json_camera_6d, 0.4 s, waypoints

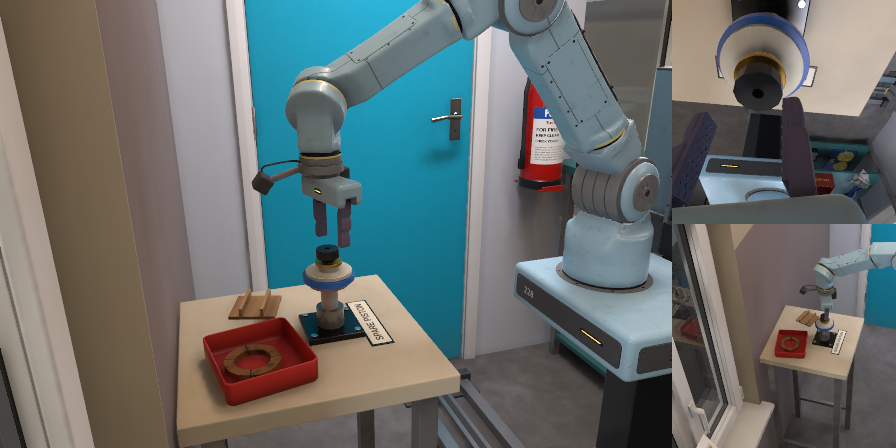R -20 8 849, 3 95 32, -56 -25 79, 51. Camera 442, -4 -95 -32
{"arm": {"position": [-0.020, 0.008, 0.849], "rotation": [-0.830, 0.199, -0.522, -0.558, -0.247, 0.792], "gripper": 0.051}}

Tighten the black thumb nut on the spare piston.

{"arm": {"position": [0.006, -0.038, 0.843], "rotation": [-0.427, 0.303, -0.852, -0.904, -0.114, 0.412], "gripper": 0.060}}
